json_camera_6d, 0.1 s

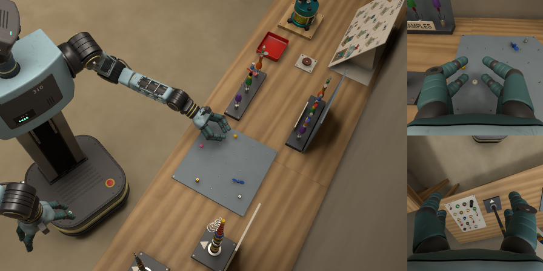R -423 248 1100, -5 46 89, 75 -57 34, 112, tips 19 -66 131, 19 66 131, -19 66 131, -19 -66 131. L 77 -9 1596, 80 57 16, -47 77 -43, 24, tips 19 20 131, 19 -20 131, -19 -20 131, -19 20 131. Base. Camera 2239, 5 -46 -88
{"right": {"position": [-0.423, 0.248, 1.100], "rotation": [-0.661, -0.678, 0.320, 0.749, -0.570, 0.338], "gripper": 0.112, "thumb": [0.019, -0.066, 0.131], "index": [0.019, 0.066, 0.131], "middle": [-0.019, 0.066, 0.131], "ring": [-0.019, -0.066, 0.131]}, "left": {"position": [0.077, -0.009, 1.596], "rotation": [0.371, -0.269, -0.889, -0.467, 0.773, -0.429], "gripper": 0.024, "thumb": [0.019, 0.020, 0.131], "index": [0.019, -0.020, 0.131], "middle": [-0.019, -0.020, 0.131], "ring": [-0.019, 0.020, 0.131]}, "base": [0.000, 0.000, 0.000]}

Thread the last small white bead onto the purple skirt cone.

{"right": {"position": [-0.423, 0.248, 1.100], "rotation": [-0.661, -0.679, 0.320, 0.749, -0.570, 0.338], "gripper": 0.112, "thumb": [0.019, -0.066, 0.131], "index": [0.019, 0.066, 0.131], "middle": [-0.019, 0.066, 0.131], "ring": [-0.019, -0.066, 0.131]}, "left": {"position": [0.077, -0.008, 1.596], "rotation": [0.372, -0.268, -0.889, -0.467, 0.773, -0.429], "gripper": 0.024, "thumb": [0.019, 0.020, 0.131], "index": [0.019, -0.020, 0.131], "middle": [-0.019, -0.020, 0.131], "ring": [-0.019, 0.020, 0.131]}, "base": [0.000, 0.000, 0.000]}
